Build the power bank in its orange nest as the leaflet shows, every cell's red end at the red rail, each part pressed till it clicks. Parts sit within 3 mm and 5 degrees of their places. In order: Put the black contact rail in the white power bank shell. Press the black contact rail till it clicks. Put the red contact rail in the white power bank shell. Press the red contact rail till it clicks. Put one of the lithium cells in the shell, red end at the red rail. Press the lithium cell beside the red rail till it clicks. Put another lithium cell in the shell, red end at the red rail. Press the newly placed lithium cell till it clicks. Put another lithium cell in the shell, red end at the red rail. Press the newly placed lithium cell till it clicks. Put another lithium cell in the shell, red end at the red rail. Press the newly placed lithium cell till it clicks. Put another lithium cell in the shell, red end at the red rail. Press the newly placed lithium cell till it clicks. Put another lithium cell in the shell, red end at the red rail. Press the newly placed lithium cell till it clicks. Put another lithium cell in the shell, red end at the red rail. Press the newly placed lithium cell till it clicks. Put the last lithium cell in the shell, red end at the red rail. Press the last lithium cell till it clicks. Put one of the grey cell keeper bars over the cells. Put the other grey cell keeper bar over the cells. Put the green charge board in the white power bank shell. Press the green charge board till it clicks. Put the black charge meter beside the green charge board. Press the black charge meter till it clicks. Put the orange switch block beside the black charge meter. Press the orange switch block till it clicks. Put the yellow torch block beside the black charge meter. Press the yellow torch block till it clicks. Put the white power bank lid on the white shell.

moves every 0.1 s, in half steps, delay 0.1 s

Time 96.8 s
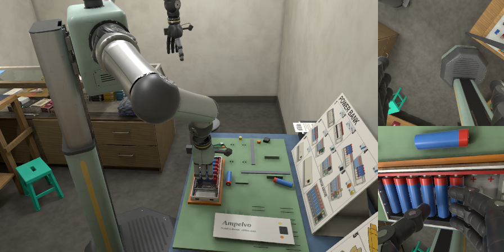C530 R504673463504597525486525404023t500478645i523518646m500519646r477518646e479563385 L478610618499600500533500406126t500576645i523426647m500426647r477426647e415505644

Ri500504502m500503502
Rm500504502r500504502
R502506501i500505502r500505502
R513486498501502503500m500504502
R532468495499506502500i500505502m500504502
R559466489496510503500i500501500m500501500r500501500
R584474485493514505500i500499499m500499499r500499499
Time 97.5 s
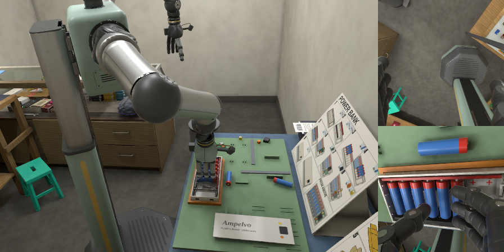C530 R507670463503597524483524404026t500478645i523522647m500522647r477522647e479563385 L479610618499600500533500406126t500576645i523426647m500426647r477426647e415505644

R595482482490518506500i500498499r500498499
R597486483490518506500
R597490483491518504500
R595494482489518503500
R597498481487518502500e560506545
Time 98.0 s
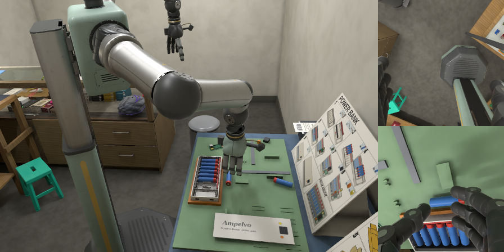C530 R532665458501599516468516407025t500478645i523521647m500521646r477521647e490565391 L479610618499600500533500406126t500576645i523426647m500426647r477426647e415505644

R595504482487516502500
R595508482487516502500
R592512482489518503500
R585512483490516501500
R574512486491512500500
